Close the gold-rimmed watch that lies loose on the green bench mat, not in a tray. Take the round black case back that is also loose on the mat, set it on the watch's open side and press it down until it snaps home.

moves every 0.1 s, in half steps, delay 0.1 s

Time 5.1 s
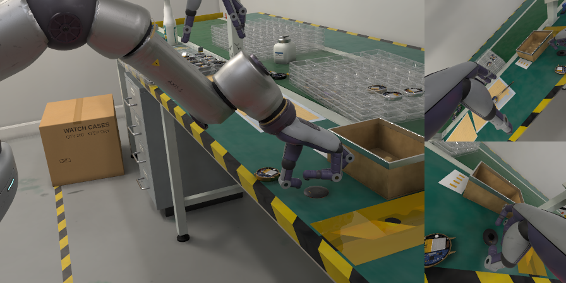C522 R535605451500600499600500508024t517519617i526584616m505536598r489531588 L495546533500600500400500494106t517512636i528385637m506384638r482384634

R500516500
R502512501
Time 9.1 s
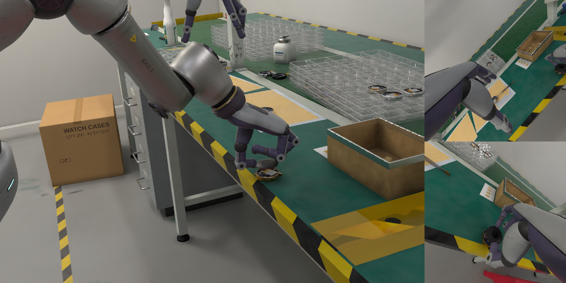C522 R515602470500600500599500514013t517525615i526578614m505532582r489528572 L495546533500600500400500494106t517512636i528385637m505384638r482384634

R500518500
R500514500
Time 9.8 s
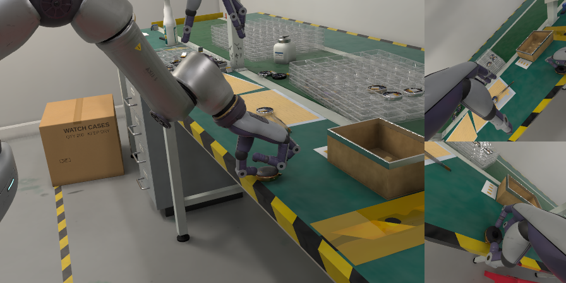C522 R515606470500600500599500514013t517525615i526578614m505532582r489528572 L495546533500600500400500494106t517512636i528385637m505384638r482384634

Rt500499501i500501500
R500498500t500498501i500502500
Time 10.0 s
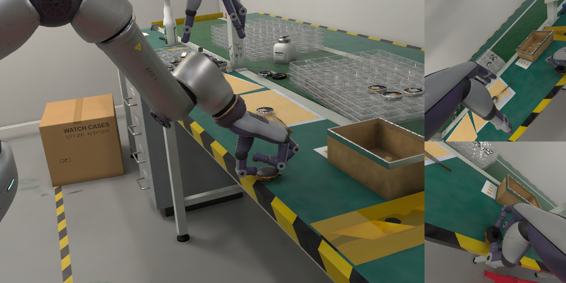C522 R515606470500600500599500514013t517525615i526578614m506532582r489528572 L495546533500600500400500494106t517512636i528385637m505384638r482384634

R500494500t500497501i500503499
R502490501t500497501i500504500m500500502r500500502
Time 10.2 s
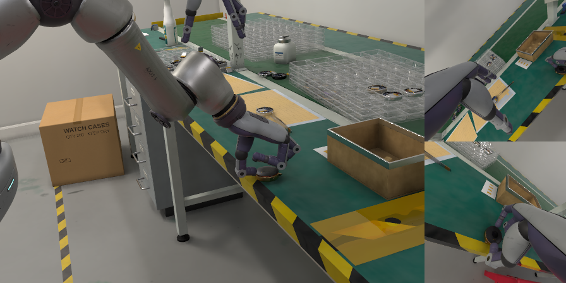C522 R515605470500600500599500513015t517524615i526579614m506532582r489528572 L495546533500600500400500494106t517512636i528385637m506384638r482384634

R503488502m500502509r500501508
R506490501m500503510r500501511
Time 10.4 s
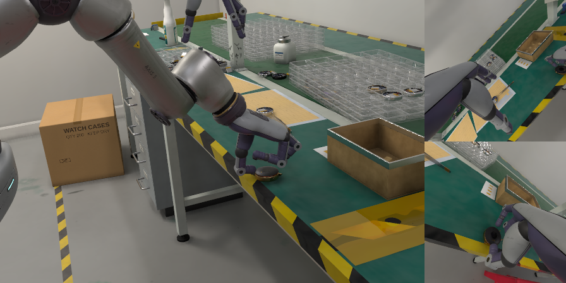C522 R516604470500600500599500514019t517522616i526582614m506532586r489528575 L495546533500600500400500494106t517512636i528385637m506384638r482384634

R504494500m500503510r500502510
Rm500502507r500501507
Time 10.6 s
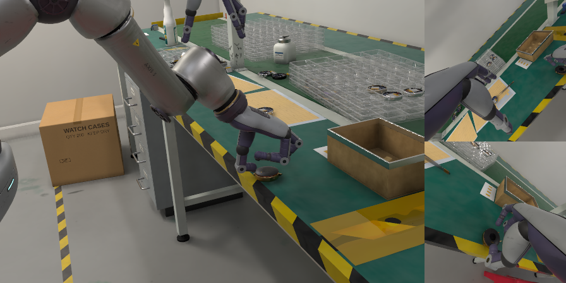C522 R516603470500600500599500513020t517521616i526582614m505534591r489529581 L495546533500600500400500494106t517512636i528385637m505384638r482384634

Rm500502505r500501505
Rm500501503
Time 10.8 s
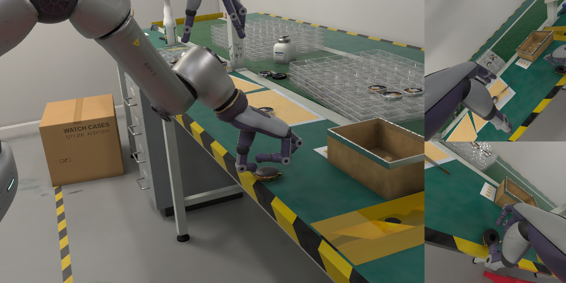C522 R516603470500600500599500514021t517521616i526582614m506535596r489530586 L495546533500600500400500494106t517512636i528385637m505384638r482384634

Rt501502499i500497500m500501502
Rt500507497i499492500
Rt500511497i499488500
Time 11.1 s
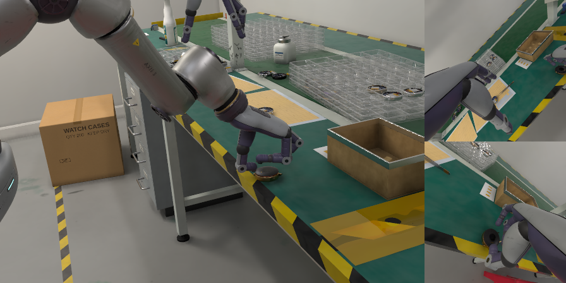C522 R516603470500600500599500514021t517522616i526582614m505536598r489530588 L495546533500600500400500494106t517512636i528385637m505384638r482384634

R500502500t500511498i499488500
Rt500501499i500498499
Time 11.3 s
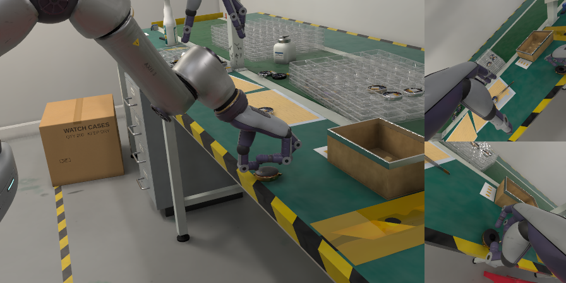C522 R516603470500600500599500514011t517528614i525575614m505536598r489530588 L495546533500600500400500494106t517512636i528385637m506384638r482384634

Rt501506497i500494496m500498496r500499497
Rt500498499i500498500m500500501r500500501
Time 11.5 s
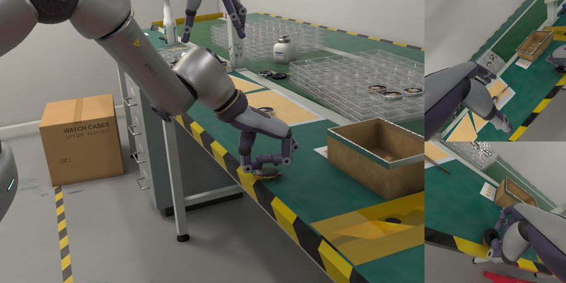C522 R516603470500600500599500513005t517532613i525570614m506536598r489530588 L495546533500600500400500494106t517512636i528385637m505384638r482384634

Rt500502500m500500501
Rt500501500i500499500m500501501r500501501
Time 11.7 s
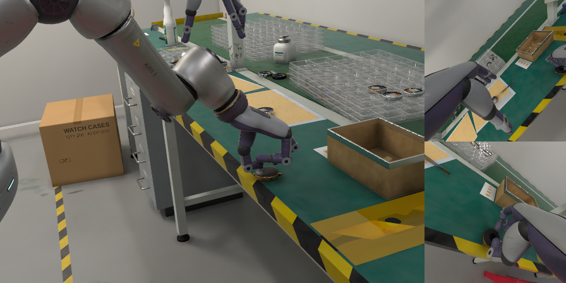C522 R516603470500600500599500513000t518534612i525567612m505535597r489530586 L495546533500600500400500494106t517512636i528385637m506384638r482384634

Rt501510497i499491495m500499496r500499496
Rt500500501i500500501m500500501r500501500
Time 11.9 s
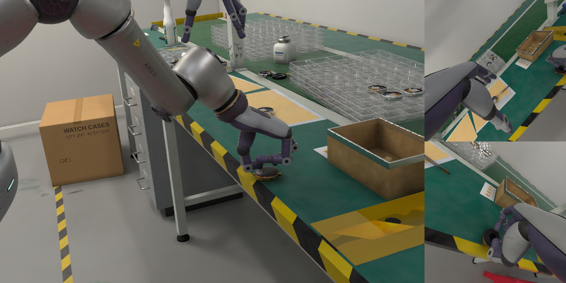C522 R516603470500600500599500514001t517534612i525567613m505536598r489530588 L495546533500600500400500494106t517512636i528385637m505384638r482384634

Rt500504499i499496499m500499499r500500498
Rt499496502i500505503m500501502r500501502
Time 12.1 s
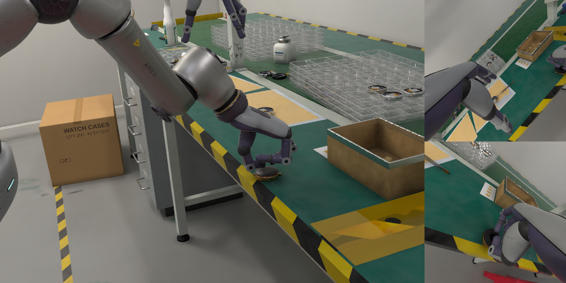C522 R516603470500600500599500514000t518539611i524562611m505536596r489530586 L495546533500600500400500494106t517512636i528385637m505384638r482384634

hold
R500502500r500500502
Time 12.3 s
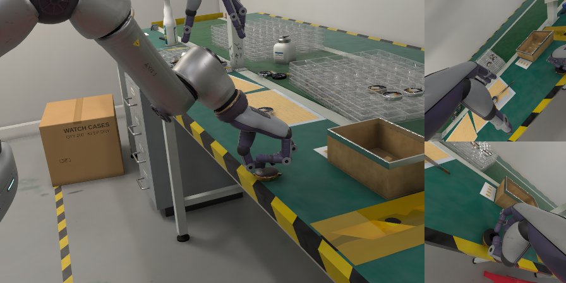C522 R516603470500600500599500514000t517538612i524563612m505536597r489531586 L495546533500600500400500494106t517512636i528385637m505384638r482384634

hold
R500504500
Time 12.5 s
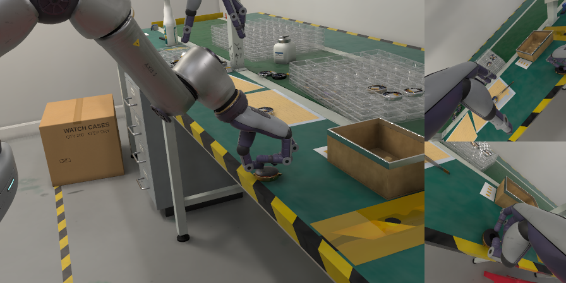C522 R516604470500600500599500514000t517535613i525567614m505536598r489531588 L495546533500600500400500494106t517512636i528385637m506384638r482384634

R500504500
R500504500
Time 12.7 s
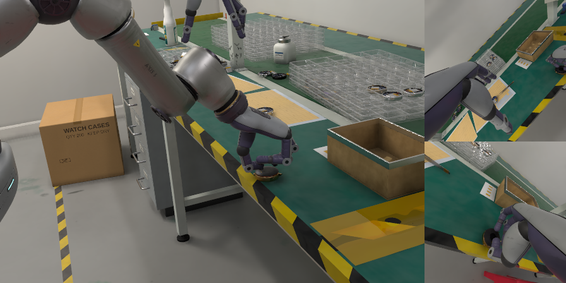C522 R516604470500600500599500513000t517535613i525567614m506536598r489531588 L495546533500600500400500494106t517512636i528385637m505384638r482384634

R500504500
R500506500
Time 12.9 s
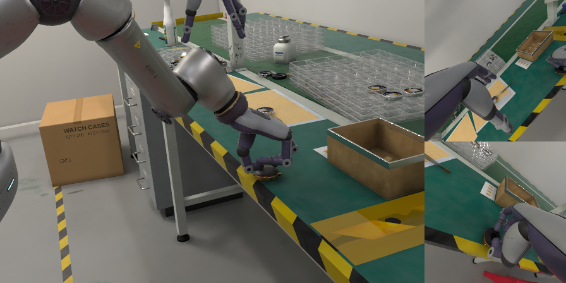C522 R516604470500600500599500514000t517535613i525567614m506536598r489531588 L495546533500600500400500494106t517512636i528385637m506384638r482384634

R500508500
R500508500
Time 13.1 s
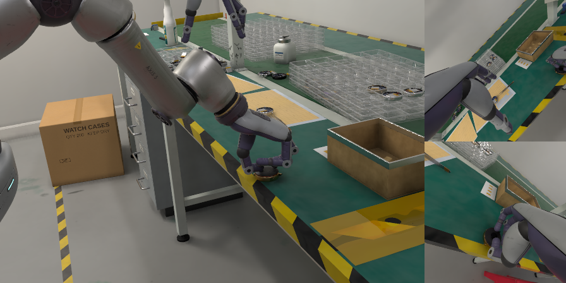C522 R516605470500600500599500514000t517535613i525567614m505536598r489531588 L495546533500600500400500494106t517512636i528385637m506384638r482384634

R500512500
R500516500
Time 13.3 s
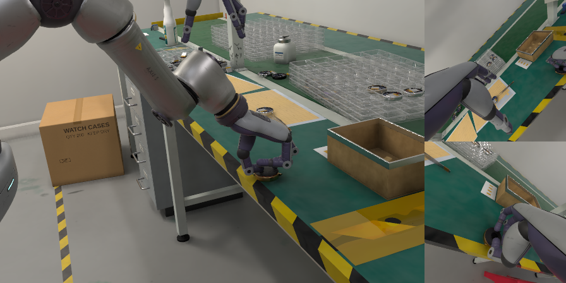C522 R516605470500600500599500513000t517535613i525566613m506536598r489531588 L495546533500600500400500494106t517512636i528385637m505384638r482384634

R500518500i500501502
R498520499t501500501
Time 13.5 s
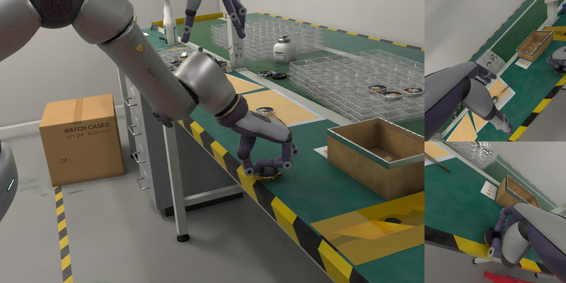C522 R517606470500600501599500513000t517535612i524566612m505536598r489531588 L495546533500600500400500494106t517512636i528385637m506384638r482384634

R498520499
Ri500502503
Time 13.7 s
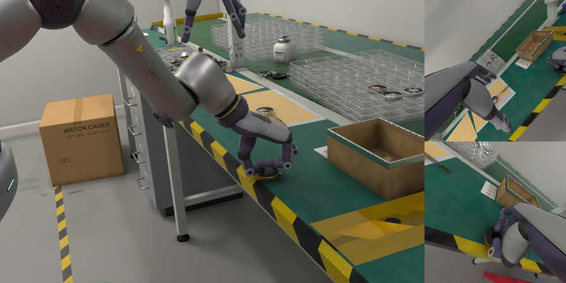C522 R517606470501600501599499513000t517535612i524566613m506536598r489531588 L495546533500600500400500494106t517512636i528385637m505384638r482384634

Ri500503503
Rt501499502
Ri500503504
Rt501499503i500504504
Rt502495504i501507505
R497504498t502490504i501515504
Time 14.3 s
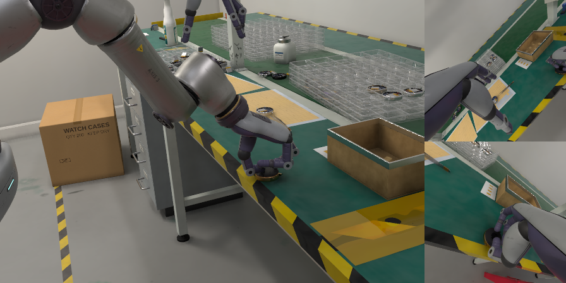C522 R517606470501600501599499514000t517536612i524566613m505536598r489531588 L495546533500600500400500494106t517512636i528385637m505384638r482384634

R497486498t502484506i502523503
R496468500t501474508i503530508
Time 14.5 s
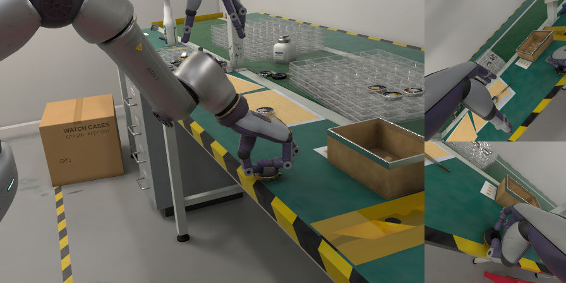C522 R516605470500600500599500513009t518530615i525574615m506536598r489531588 L495546533500600500400500494106t517512636i528385637m506384638r482384634

R490450497t499480512i501513511
R472438488t498492509i500502510
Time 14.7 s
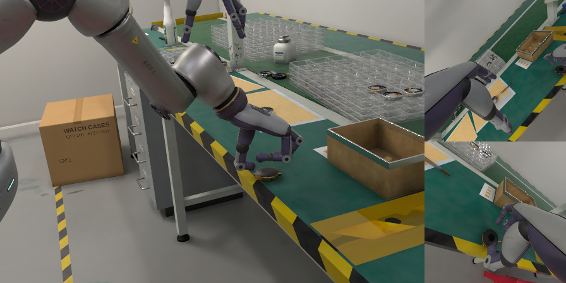C522 R516601470500600500599500514034t519514620i527593620m506536598r489531588 L495546533500600500400500494106t517512636i528385637m506384638r482384634

R456430480t498501505
R446436474t499504500
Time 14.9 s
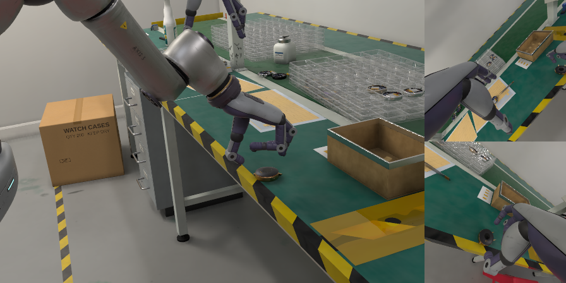C522 R512594468500600501599500513039t517509627i527592627m506536598r489531588 L495546533500600500400500494106t517512636i528385637m505384638r482384634

R440450471i500498501
R447466475
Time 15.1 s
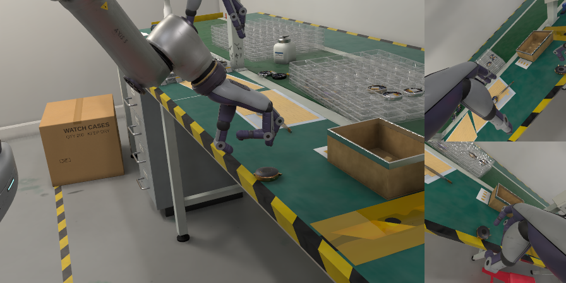C522 R506587465500600501599499513035t517512627i526591628m506536598r489531588 L495546533500600500400500494106t517512636i528385637m506384638r482384634

R460478481
R480490490
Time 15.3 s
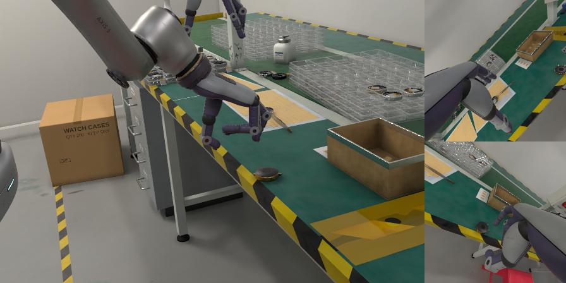C522 R501584463501600500599499513034t517513626i526590629m505536598r489531588 L495546533500600500400500494106t517512636i528385637m506384638r482384634

hold
hold
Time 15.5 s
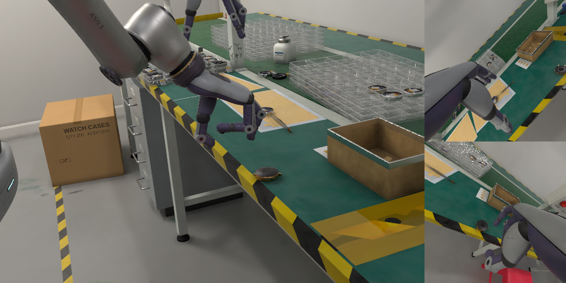C522 R499583462500600500599500513034t517513626i526589629m506536598r489531588 L495546533500600500400500494106t517512636i528385637m506384638r482384634

hold
hold
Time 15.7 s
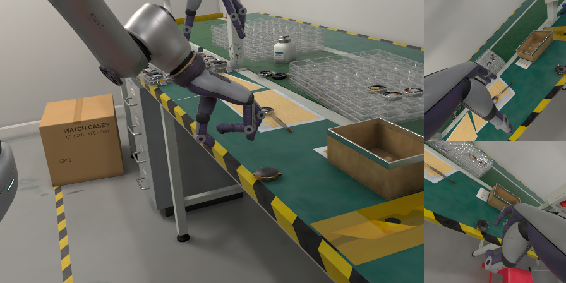C522 R499583462500600500599500513034t517513626i526589629m506536598r489531588 L495546533500600500400500494106t517512636i528385637m505384638r482384634

hold
hold
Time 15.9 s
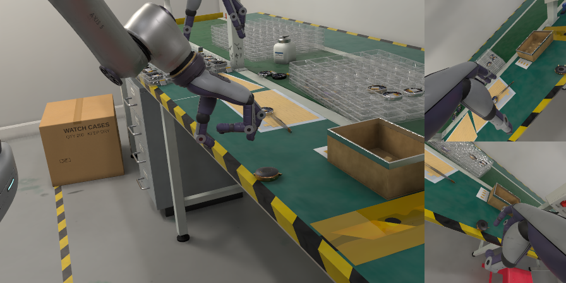C522 R499583462500600500599500513034t517513626i526589629m505536598r489531588 L495546533500600500400500494106t517512636i528385637m506384638r482384634

hold
hold
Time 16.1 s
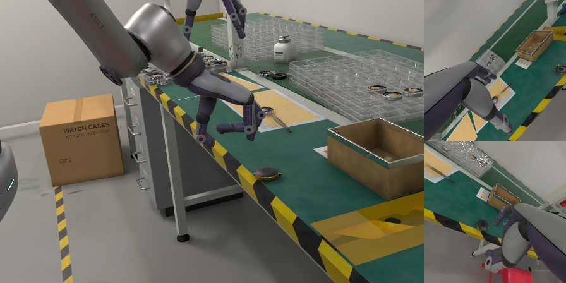C522 R499583462500600500599500513034t517513626i526589629m505536598r489531588 L495546533500600500400500494106t517512636i528385637m505384638r482384634

hold
hold
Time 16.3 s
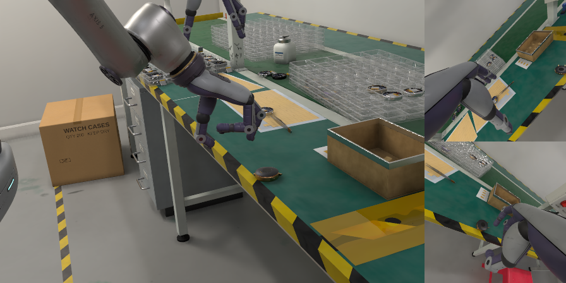C522 R499583462500600500599500514034t517513626i526589629m506536598r489531588 L495546533500600500400500494106t517512636i528385637m506384638r482384634

done
